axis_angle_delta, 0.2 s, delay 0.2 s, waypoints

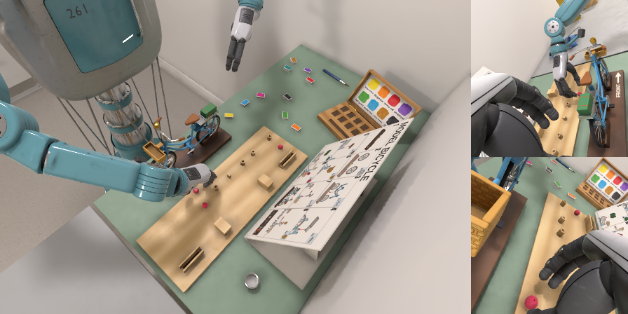R 500 -65 39, -12 3 -99, 26 97 0, 36, tips 14 21 124, 23 72 125, 6 73 126. L 371 219 232, -4 -23 -97, -62 77 -15, 46, tips 15 -17 124, 24 -77 125, 7 -77 126. Base. Camera 797 -277 735, -34 43 -84, 74 67 5

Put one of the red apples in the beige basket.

right position: -0.3 -0.1 -1.9; gripper: 1.1; thumb: 0.1 1.3 0.0; index: 0.0 -1.3 0.0; middle: 0.0 -1.3 0.0
left position: 0.0 0.0 0.0; gripper: 4.6; thumb: 0.0 0.0 0.0; index: 0.0 -0.1 0.0; middle: 0.0 0.0 0.0
base: -0.1 0.0 0.0
